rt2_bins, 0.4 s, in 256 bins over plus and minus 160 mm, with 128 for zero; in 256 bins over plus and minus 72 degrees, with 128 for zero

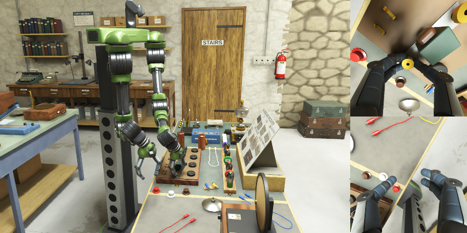R 350 -464 176, 11 -14 -98, -69 -73 2, 51, tips 0 -35 146, 12 33 146, -12 33 146. L 397 -204 64, 0 0 -100, 62 79 0, 13, tips 0 16 143, 12 -13 145, -12 -15 145. Base. Camera 883 -1483 801, -35 89 -29, 93 36 -1

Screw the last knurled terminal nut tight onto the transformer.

0 128 128 128 128 128 128 151 128 128 128 128 128 128 128 128 128 128 127 128 128 128 65 255 128 128 128 128 128 128 128 128 128 128 128 128
